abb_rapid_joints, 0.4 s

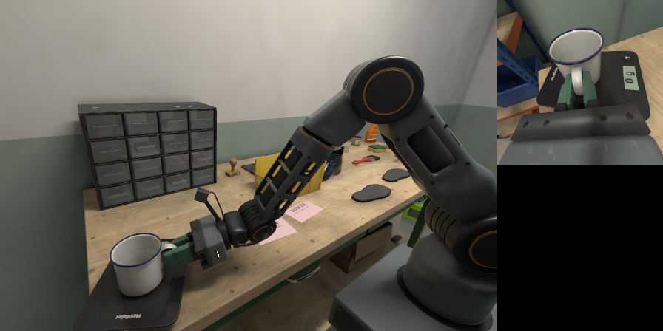R joints -43 38 117 141 54 17, 395 450 968, 24 94 -25, 97 -25 0, 13. Torso joints 512. Camera 21 543 1317, 75 -55 -38, -57 -82 5
MoveAbsJ [-43.4,37.5,116.6,140.7,54.1,16.5], vmax, fine, tool0;
g_MoveTo 12.9;
Set_torso [512.5];

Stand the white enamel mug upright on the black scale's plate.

MoveAbsJ [-43.3,38.6,116.4,141.1,54.9,15.8], vmax, fine, tool0;
g_MoveTo 1.1;
